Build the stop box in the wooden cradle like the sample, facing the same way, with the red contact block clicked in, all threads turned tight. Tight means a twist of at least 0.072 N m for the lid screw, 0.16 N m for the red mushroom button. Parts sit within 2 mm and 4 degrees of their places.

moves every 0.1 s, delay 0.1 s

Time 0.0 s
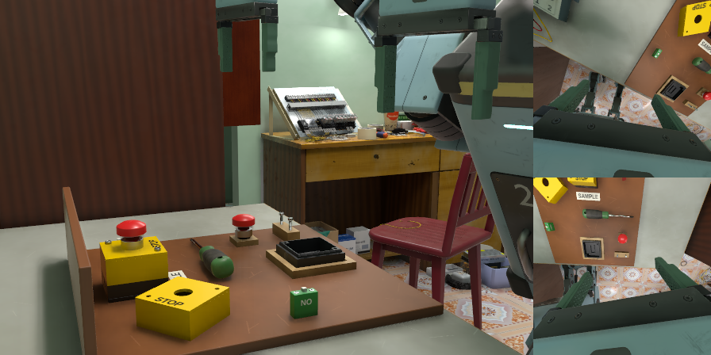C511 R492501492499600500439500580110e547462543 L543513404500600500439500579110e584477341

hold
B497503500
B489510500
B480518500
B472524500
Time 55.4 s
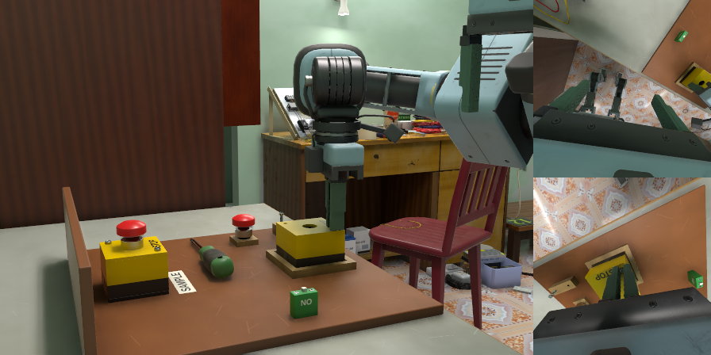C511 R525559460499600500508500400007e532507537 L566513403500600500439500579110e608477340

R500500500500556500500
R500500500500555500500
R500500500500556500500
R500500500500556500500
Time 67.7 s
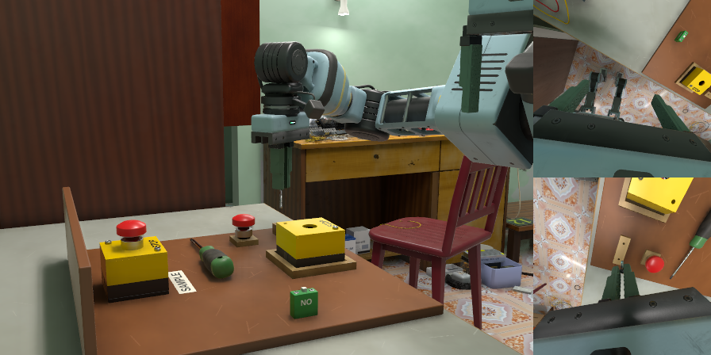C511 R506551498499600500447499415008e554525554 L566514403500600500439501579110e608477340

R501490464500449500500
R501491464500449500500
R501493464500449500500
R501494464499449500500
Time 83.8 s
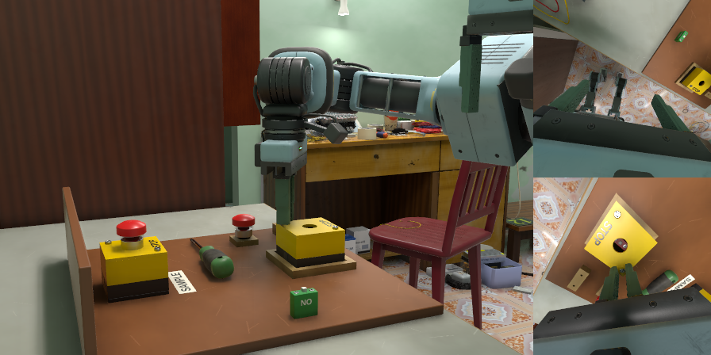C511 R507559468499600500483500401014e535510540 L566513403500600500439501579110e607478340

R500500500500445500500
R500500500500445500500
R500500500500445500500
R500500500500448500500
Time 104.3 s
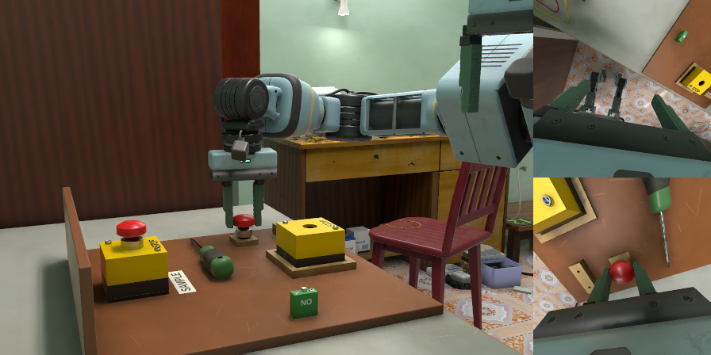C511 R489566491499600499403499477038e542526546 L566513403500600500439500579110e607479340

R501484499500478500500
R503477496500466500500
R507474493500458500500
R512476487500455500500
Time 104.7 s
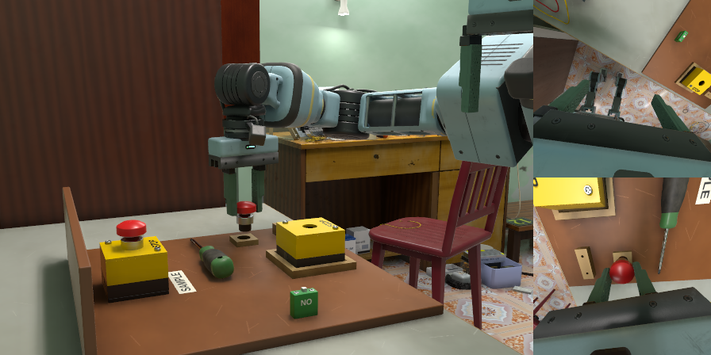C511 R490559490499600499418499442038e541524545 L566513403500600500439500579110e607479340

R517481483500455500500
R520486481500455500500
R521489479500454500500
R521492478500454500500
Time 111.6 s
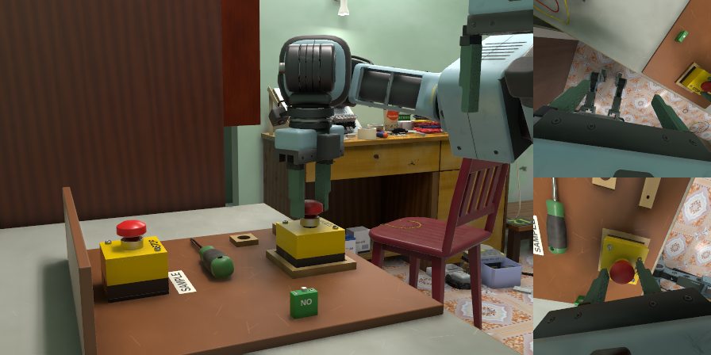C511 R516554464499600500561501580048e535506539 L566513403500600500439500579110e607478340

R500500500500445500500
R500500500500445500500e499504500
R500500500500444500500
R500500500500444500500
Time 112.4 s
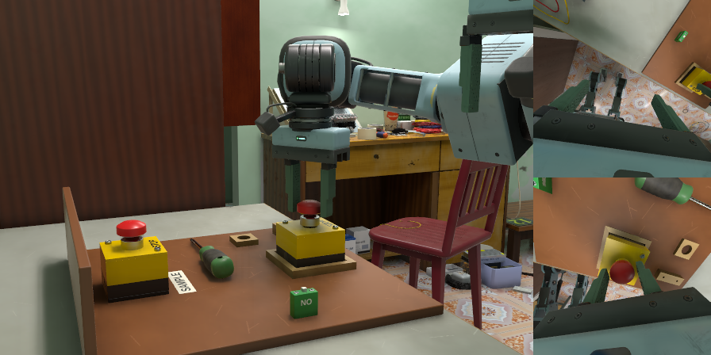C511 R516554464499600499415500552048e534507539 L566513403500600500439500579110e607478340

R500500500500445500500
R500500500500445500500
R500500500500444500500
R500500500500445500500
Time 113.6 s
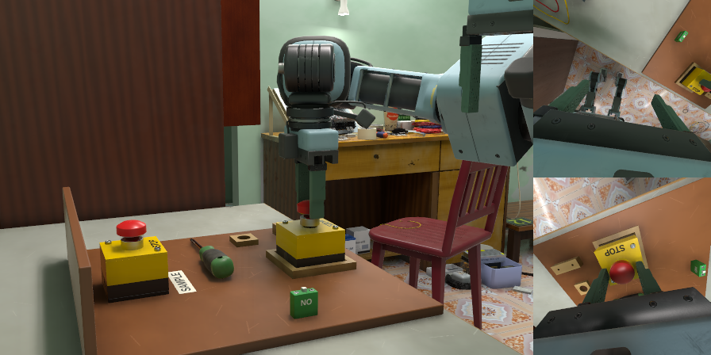C511 R516554464500600500538500407048e534508539 L566513403500600500439500579110e607479340

R500500500500445500500
R500500500500449500500
R500500500500468500500
R500500500500488500500
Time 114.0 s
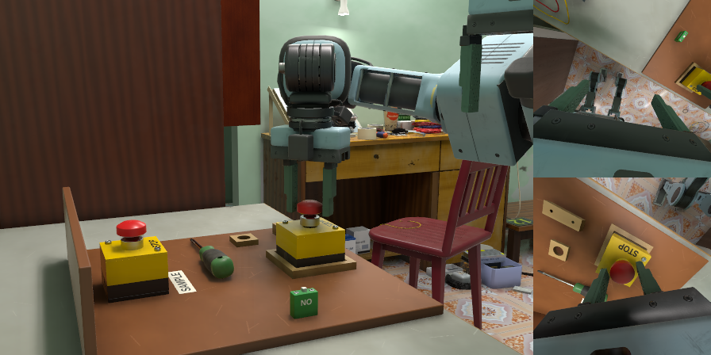C511 R516554464499600500591501459048e534507539 L566513403500600500439500579110e607478340

hold
R500500500500500500487
hold
hold
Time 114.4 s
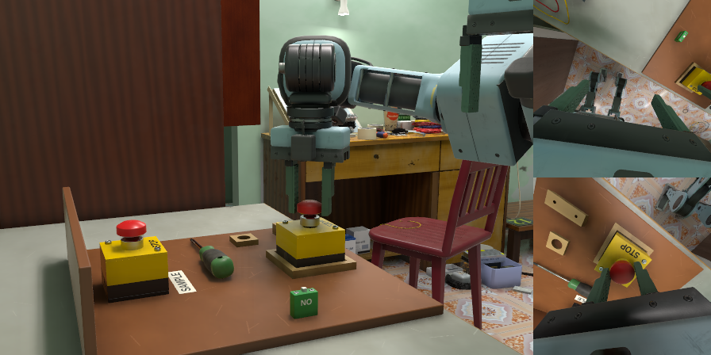C511 R516554464499600500593501463039e534507539 L566513403500600500439500579110e607478340

hold
R500500500500504500500
R500500500500524500500
R500500500500544500500
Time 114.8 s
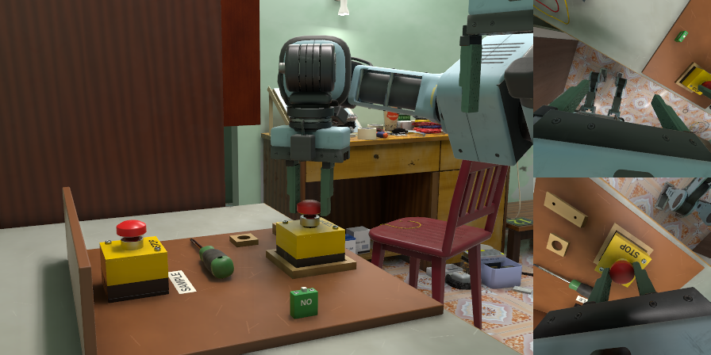C511 R516554464499600500590501457038e534507539 L566513403500600500439500579110e607478340

R500500500500553500500
R500500500500555500500
R500500500500556500500
R500500500500556500500e499503500
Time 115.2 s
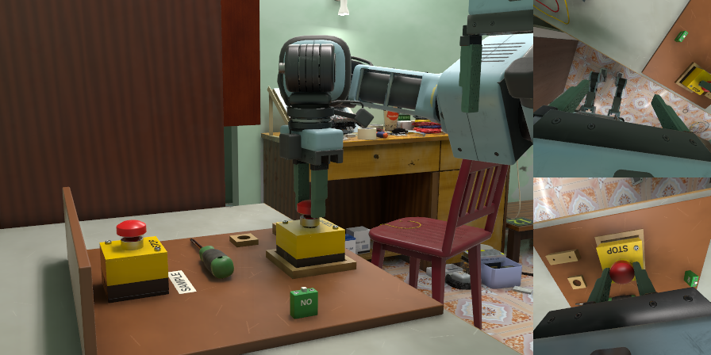C511 R516554464500600500533500406038e534507539 L566513403500600500439500579110e607478340

R500500500500556500500
R500500501500556500500
R500500501500556500500
R500500500500556500500
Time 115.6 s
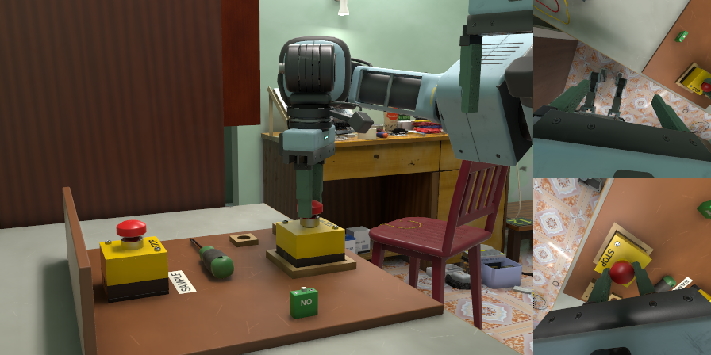C511 R516554464499600499452499412038e534508539 L566513403500600500439500579110e607478340

R500500500501556500500
R500500500501556500500
R500500500500556500500
R500500500500555500500
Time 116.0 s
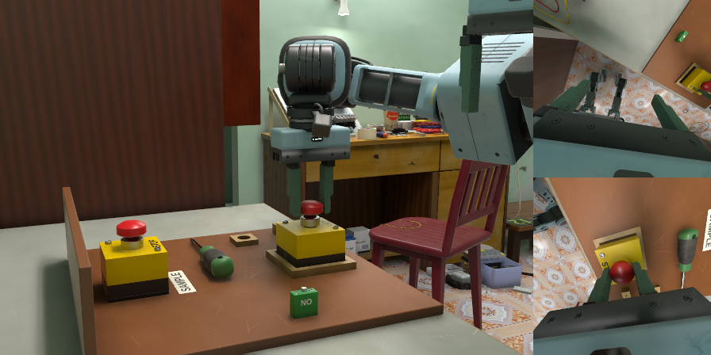C511 R516554464499600500403499477038e534507539 L566513403500600500439500579110e607478340

R500500500500555500500
R500500500500555500500
R500500500500556500500
R500500500500556500500
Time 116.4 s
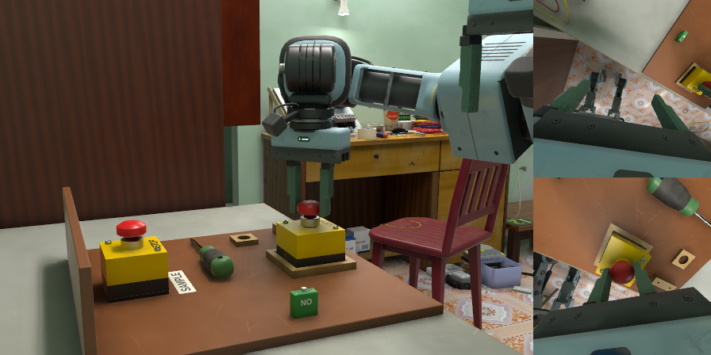C511 R516554464499600500417500556038e535507539 L566513403500600500439500579110e607478340

R500500500500556500500e499504500
R500500500500556500500
R500500500500556500500
R500500500500556500500
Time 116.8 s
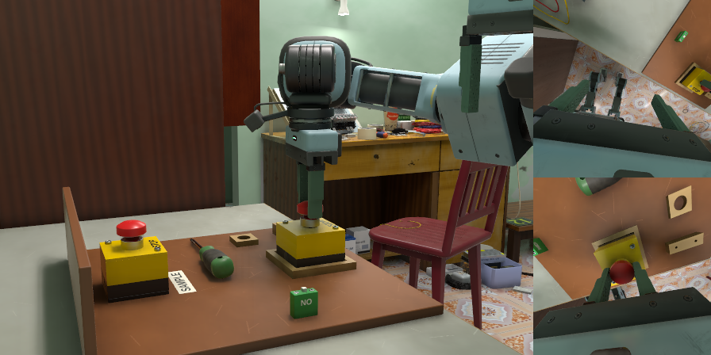C511 R516554464499600500487500599038e534507539 L566513403500600500439500579110e607478340

R500500500500555500500
R500500500500555500500
R500500500500556500500
R500500500500556500500
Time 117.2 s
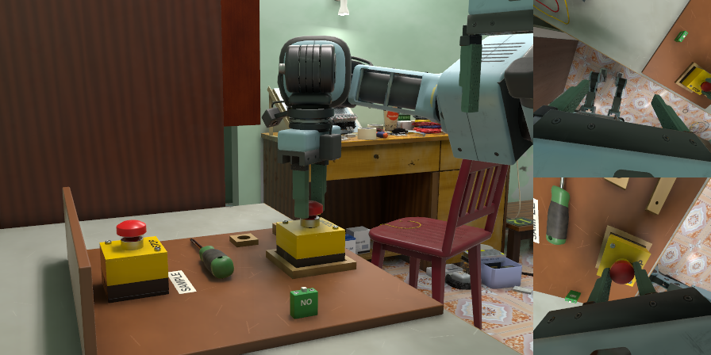C511 R516554464499600500564501576038e534507539 L566513403500600500439500579110e607478340

R500500500500555500500
R500500500500551500510
R500500500500533500500
R500500500500512500500
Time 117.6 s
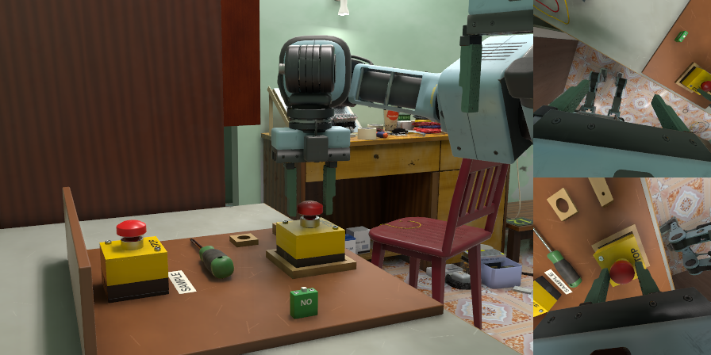C511 R516554464499600500599501510048e534506539 L566513403500600500439500579110e607478340

R500500500500502500500
hold
hold
R500500500500476500500
R500500500500453500500
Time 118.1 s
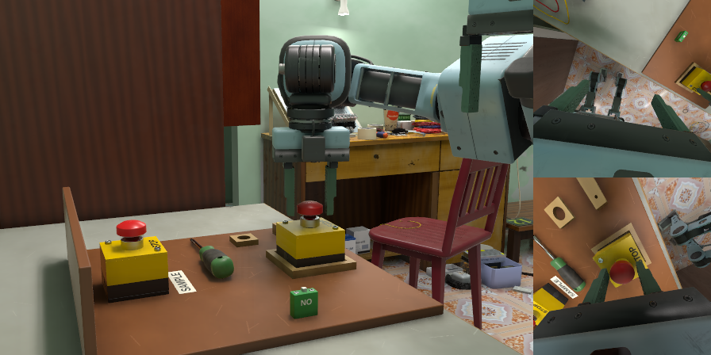C511 R516554464499600500600501505048e535506539 L566513403500600500439500579110e607478340

R500500500500445500500
R500500500500445500500
R500500500500445500500
R500500500500444500500
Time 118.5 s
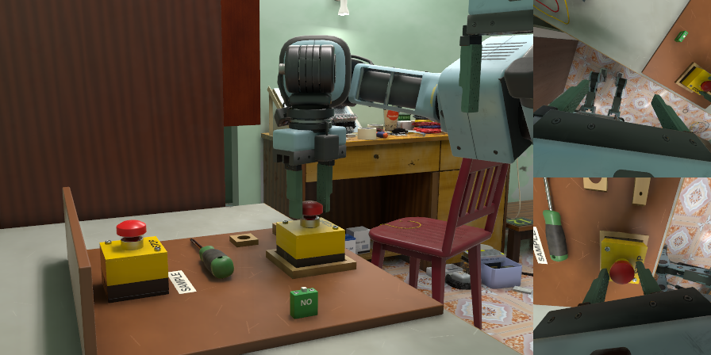C511 R516554464499600500569501572048e535506539 L566513403500600500439500579110e607478340

R500500500500444500500e499504500
R500500500500444500500
R500500501500444500500
R500500500500444500500
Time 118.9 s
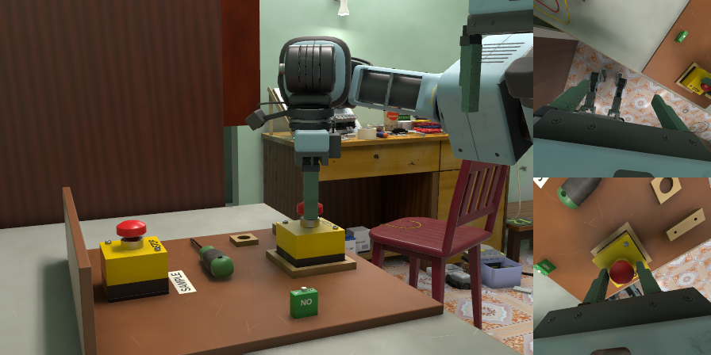C511 R516554464499600500492500600048e534507539 L566513403500600500439500579110e607478340

R500500500500444500500
R500500500500445500500
R500500500500445500500
R500500500500444500500
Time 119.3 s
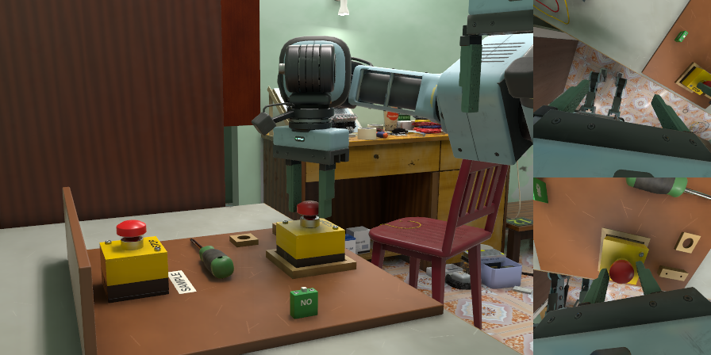C511 R516554464499600500421500561048e535507539 L566513403500600500439500579110e607478340

R500500500500444500500
R500500500500444500500
R500500500500445500500
R500500500500444500500
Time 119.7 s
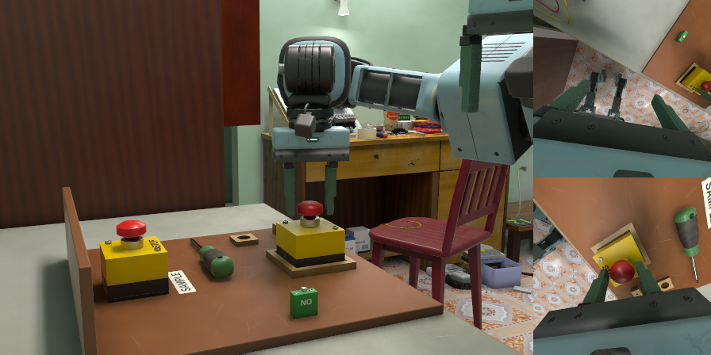C511 R516554464500600500401500483048e534507539 L566513403500600500439500579110e607478340

R500500500500445500500
R500500500500444500500
R500500500500444500500
R500500500500445500500e498506500
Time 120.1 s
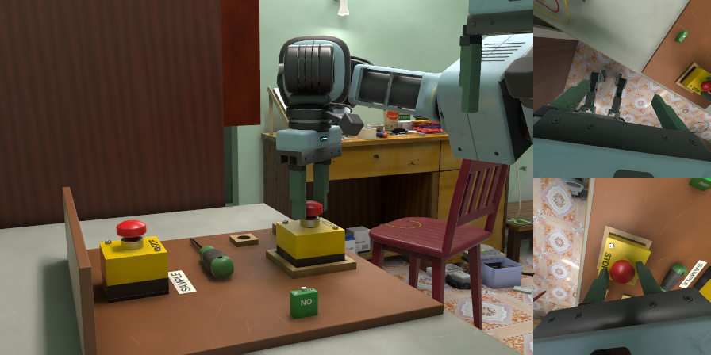C511 R516554464500600500447500415048e534507539 L566513403500600500439500579110e607478340

R500500500500444500500
R500501501500444500500
R500499500499444500500
R500500500500445500500
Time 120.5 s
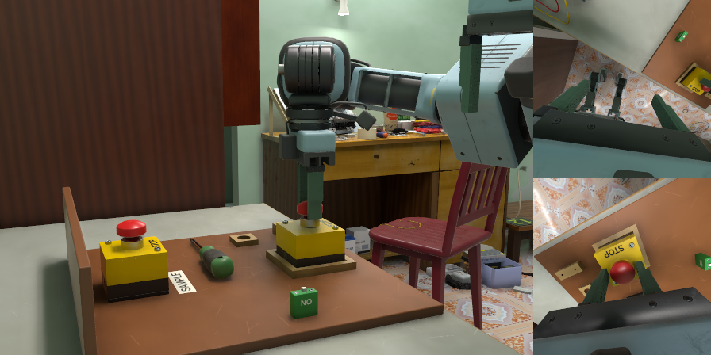C511 R516554464500600500528500404048e534508539 L566513403500600500439500579110e607478340

R500500500500445500500
R500500500500448500500
R500500500500467500500
hold
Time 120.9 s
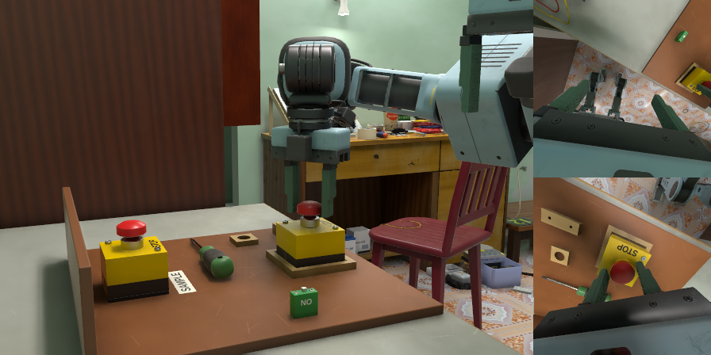C511 R516554464499600500589501454048e534508539 L566513403500600500439500579110e607478340

hold
R500500500500500500487
hold
hold
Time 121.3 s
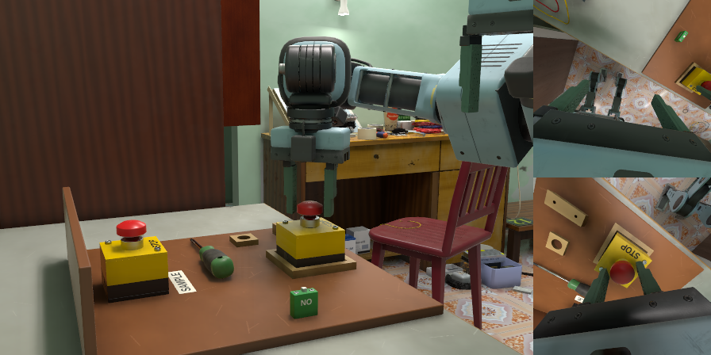C511 R516554464499600500593501463044e534508539 L566513403500600500439500579110e607478340

hold
R500500500500504500500
R500500500500524500500
R500500500500544500500
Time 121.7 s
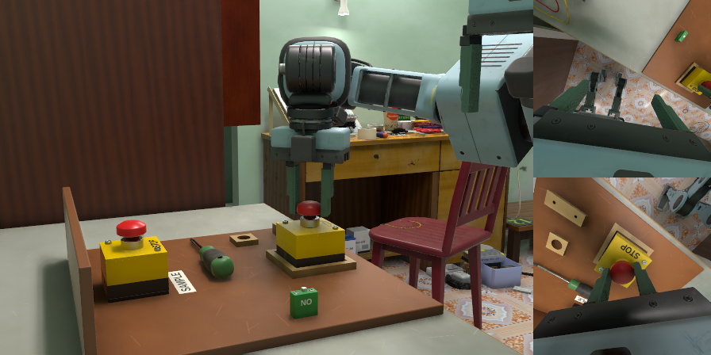C511 R516554464499600500592501462039e534508539 L566513403500600500439500579110e607478340

R500500500500553500500
R500500500500555500500
R500500500500556500500
R499500500500556500500
